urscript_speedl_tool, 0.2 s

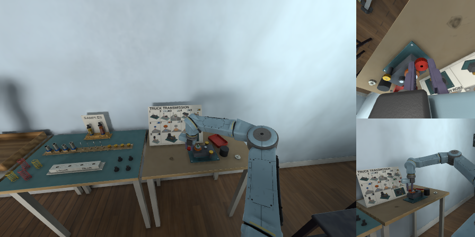R 80 569 599, 0 100 1, -90 0 43, 23. Camera 1487, 0 51 86, 100 0 0

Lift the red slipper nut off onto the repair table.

speedl(in_tool([0.165, 0.082, 0.117, -0.02, 0.01, 1.17]), a=5)
rq_move(255)
